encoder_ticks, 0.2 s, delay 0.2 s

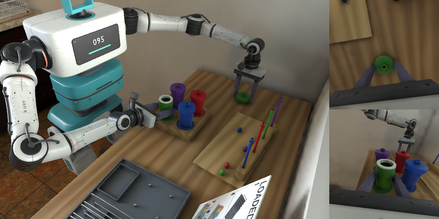R joints 61 31 -99 113 -140 7 18, 341 152 924, 8 95 -31, 100 -9 0, 56. L joints 77 55 -81 54 -95 84 -92, 537 511 878, 0 0 -100, -100 0 0, 68. Torso joints 384. Base. Camera 855 -512 1578, -49 62 -62, 78 62 1
2740,2402,921,3335,457,2129,2247,56,2925,2675,1124,2664,967,3006,1007,68,384,0,0,2048

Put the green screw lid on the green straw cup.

2740,2402,921,3335,456,2129,2247,46,2956,2683,1130,2677,964,3043,1011,58,384,0,0,2048
